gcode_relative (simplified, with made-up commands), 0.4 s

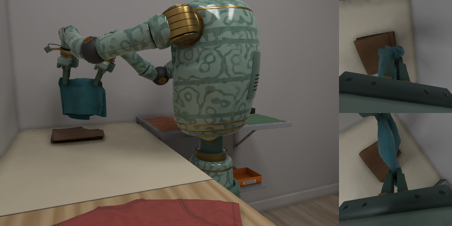R 530 46 1056, 52 -6 -86, 32 -91 25, 9. L 662 96 1060, 31 -15 -94, 33 -91 25, 7. Base. Camera -248 1047 1125, 38 -91 -17, -92 -39 0

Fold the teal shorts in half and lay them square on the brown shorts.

T1 G91 G1 X27.5 Y-18.6 Z-7.3 A-7.5 B-2.1 C6.0 S5.6
T2 G91 G1 X20.6 Y-3.7 Z-8.0 A-7.6 B-2.9 C6.1 S4.5
